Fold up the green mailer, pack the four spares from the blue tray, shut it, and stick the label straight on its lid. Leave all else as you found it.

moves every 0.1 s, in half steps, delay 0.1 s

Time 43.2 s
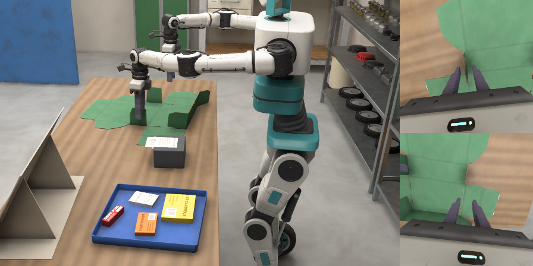C527 R464690756500600500518500598036e528629796 L435711695496600501518500598036e488633640

L500500498500500500464
L499500492
L496500487
L497500493
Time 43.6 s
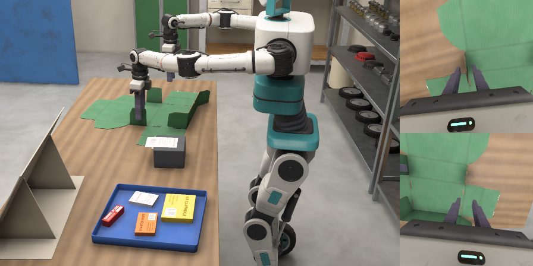C527 R464690756500600500518500598036e528629796 L435711694496600501518500598032e488633639

L501500504
L503502507
L503500509
L501500504499500504500
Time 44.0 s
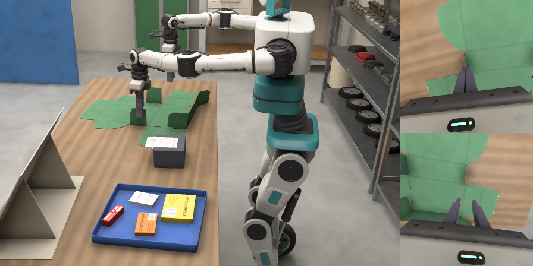C527 R464690756500600500518500598036e528629796 L435710695496600501518500598002e488633639

L504498501502500512500
R500500498 L507496497505500521500
L509494497506500527500
L511494496506500529500
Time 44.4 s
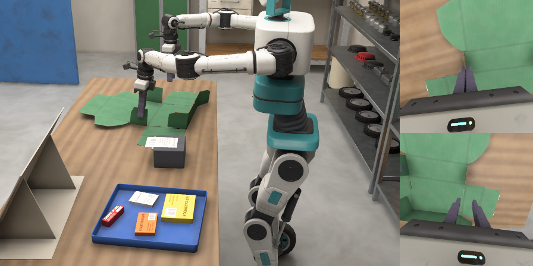C527 R464690756500600500518500598036e528629796 L436710695484599503518500598002e487632632

L512494498505500531500
L512496498505502531500
L512496498505502531500
L513498496505500533500
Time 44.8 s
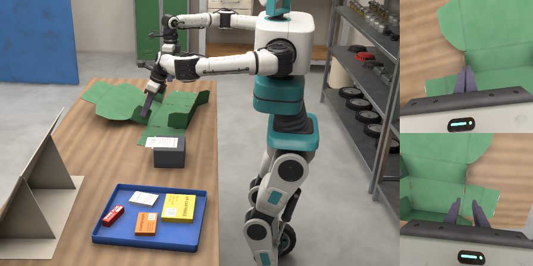C527 R464690756500600500518500598036e528629796 L439708694462592507518500598002e486630620

R500502502500500498500 L514498498505500533500
R496514501499500494500 L514500498507502531500
R492528501498500488500 L512500498507502531500
R488542500497500479500 L513502496505500531500
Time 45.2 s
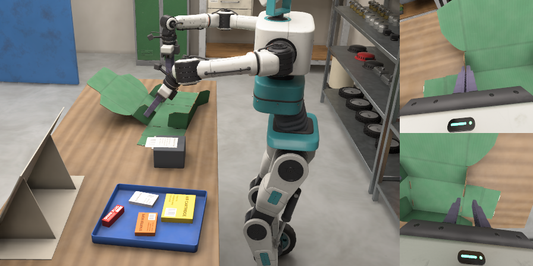C527 R464693756503600499518500598036e527629795 L442708694441580512519500598002e487631615

R486552502496500475500 L512502498504500529500
R490560501495500477500 L508502499503500523500
R496564499497500481500 L506502499504500517500
R500554500
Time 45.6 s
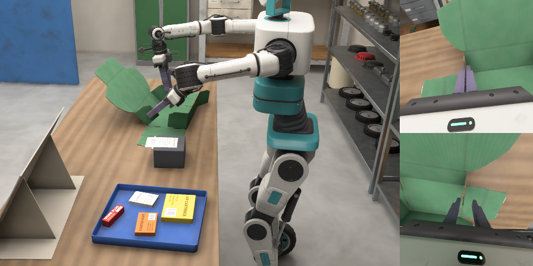C527 R461704756521598496518500598036e519634784 L444708693426566514519500598002e488635614

R504542501500500498500
R504522501 L500500500500500502500
hold
hold
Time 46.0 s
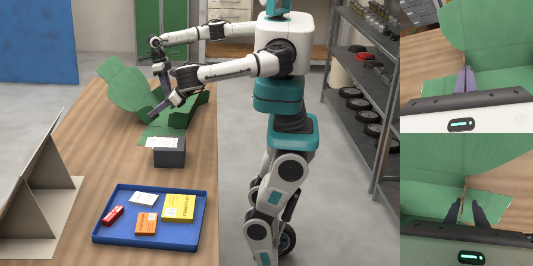C527 R462712756524597495518500598036e518638779 L445708693425565514519500598002e488636614

hold
R498500498500500500464
R499500494
R498500490
R498500490
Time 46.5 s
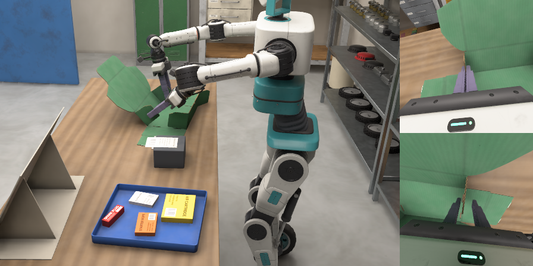C527 R462712755524597495518500598025e518638779 L445708693425565514519500598002e488636614

hold
hold
R500500500 L498500498500498502522
R500500498
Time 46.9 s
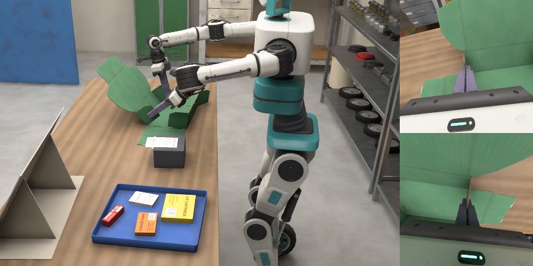C527 R462712754524597495518500598002e517638778 L445708693425565515519499598002e488637613

hold
R500500498500500502500
R500504498502500510500 L508494499
R502506498504500517500 L519484497
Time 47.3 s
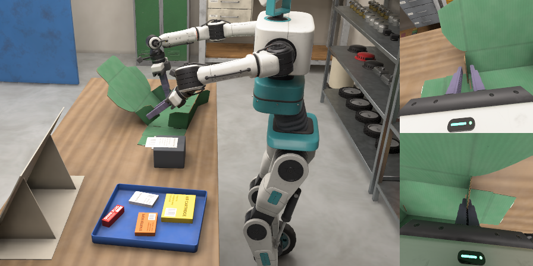C527 R462712753523597496518500598002e517638778 L445708693425564514518500598024e488637614

R504506501503500521500 L531474495
R504508501503500523500 L539466494
R506508499503500523500 L541462486498500498500
R506508499503500521500 L536462475497500493500
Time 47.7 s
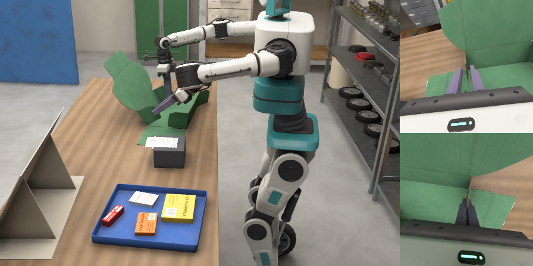C527 R463713753508600498518500598002e523638788 L452701691425564515519500598024e488635612

R504508499505500521500 L522472459494500487500
R504508499505500523500 L504484446491500480500
R504508499505500523500 L485500439490500474500
R504508499505500521500 L469510435490502472500
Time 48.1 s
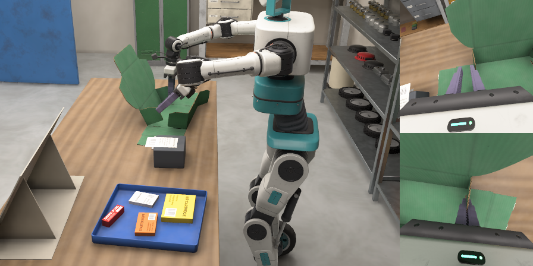C527 R464715753491600502519500598002e529639795 L456696682433573511519502598024e489628604

R504510501505500521500 L462514432490502472500
R504510501505500521500 L462514432490502470500
R502508500505500521500 L463514434490502470500
R502508500505500521500 L463512434490500472500
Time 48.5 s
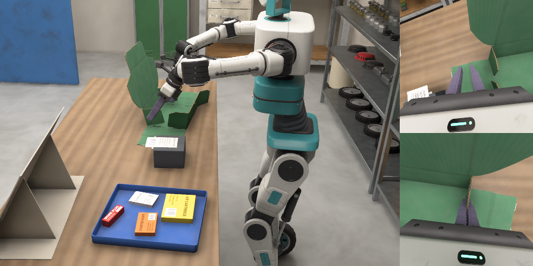C527 R465716753476597505519500598002e535640800 L447699667451587506522505597024e493623592

R502510500504498525500 L464512432490500472500e508484485
R502510500504498527500 L464510432490502472500
R502508500503500521500 L464512432490502472500
R498506498502500512500 L463512434490502472500
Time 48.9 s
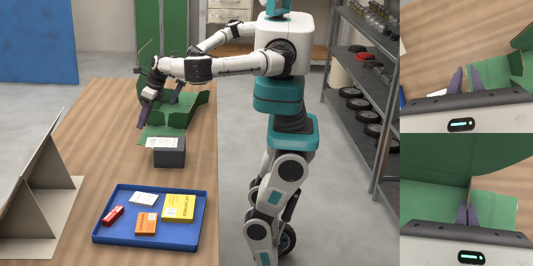C527 R465718753459591508518500598002e540643804 L439702652470596500524508597024e495620588

R490504499 L467514434490502472500
R480504499 L469518439492502474500
R466504499501502504500 L471524447493502479500
R458504498 L476528458494502483500
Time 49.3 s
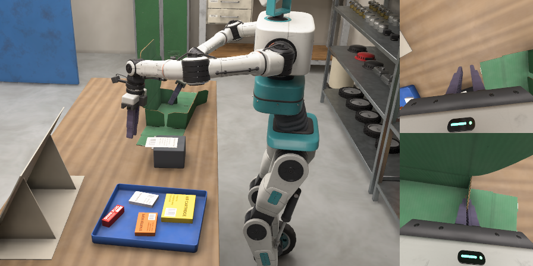C527 R463719752457590508518500598002e540644804 L432705638491599494527508596024e493622592

R448504498 L485534476496502489500
R444504498 L494534489
R446504498 L497522495
R454504497
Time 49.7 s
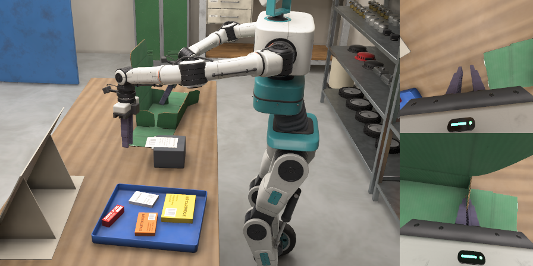C527 R452719751456590508519500598002e534644799 L430712633498600492529508595024e491626597

R464504501
R472504500
R484508500
R494510501
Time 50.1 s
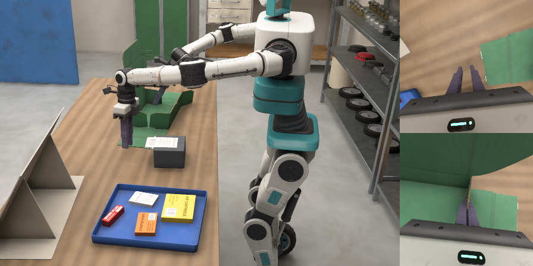C527 R445719751456590508519500598002e530644794 L430712633497600492528509595024e491627597

R498512502500502502500
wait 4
L498502502
hold
hold
hold
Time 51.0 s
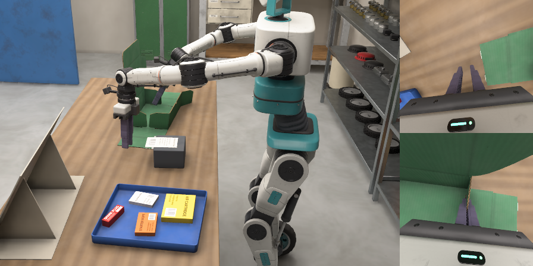C527 R445719751456589508519500598002e530644794 L429712633497600492528509595024e491627597

L512516498500496500540
L523532497500494500540
L516536498500496498540
L506528503500498498540
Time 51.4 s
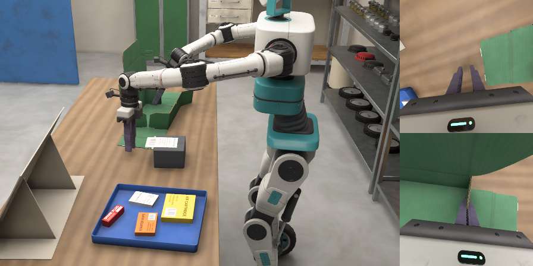C527 R445719751456589508519500598002e530644794 L433717633497600492526509596024e492628595

L501518506500500500540
L499510508500500500527
L500506512
L500502512
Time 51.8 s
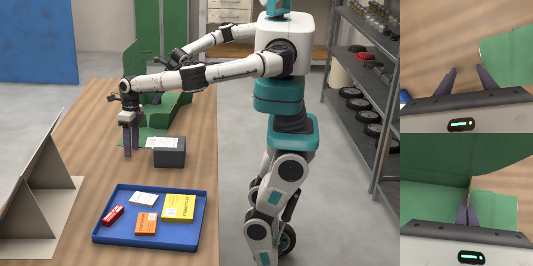C527 R445719751456589508519500598002e530644794 L433720634498600492525508596063e492630596

L500500512
L499500506500500502500
L499498506504502515500
L497498506508504527500
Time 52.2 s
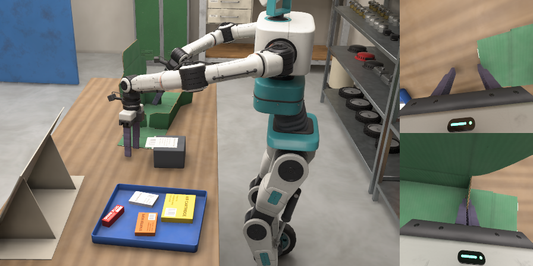C527 R445719751456589508519500598002e530644794 L433720635496600491525509596069e491630597

L499498506511504532500
L499498504513504532500
L499498506513504532500
L501498506512502530500
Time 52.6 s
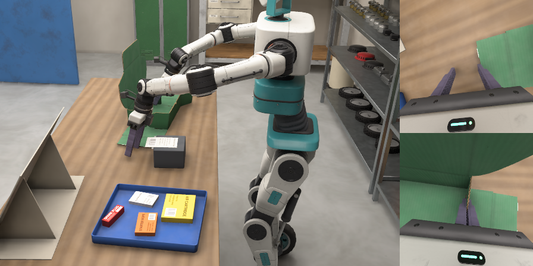C527 R445719751456589508519500598002e530644794 L433719635471596499525508596069e498628584

L505498507510494518500e515498478
L509500505507482505500
L514500504506474499500
L516500502507470497500
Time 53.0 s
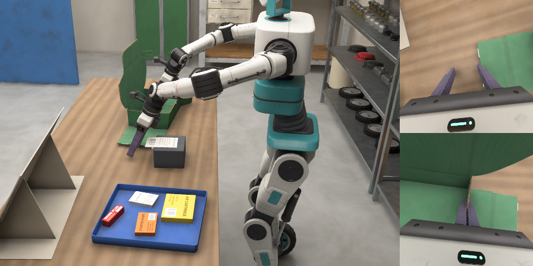C527 R445719751456589508519500598002e530644794 L434719635460592501515506599069e502628578

L510498503509478497500
L503496505514490498500
L499492506520494499500
L501488508527492498500
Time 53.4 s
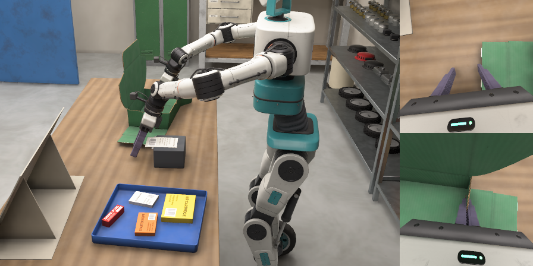C527 R445719751456589508519500598002e530644794 L436718635461592503501498600069e503629577

L502482510531490495500
L504478513533488493500
L505472519535490493500
L507468523535494493500
